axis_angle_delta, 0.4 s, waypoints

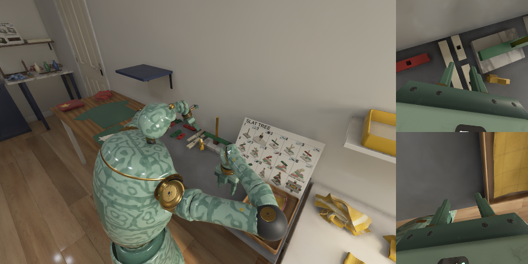R 393 -247 102, 0 0 -100, 21 -98 0, 59. L 608 275 101, 47 -16 -87, -31 -95 1, 36. Base. Camera -44 -625 789, 50 67 -55, 80 -60 -1

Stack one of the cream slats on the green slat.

left position: -0.7 1.7 -2.2; rotation: 0.02 0.02 1.00 23.1
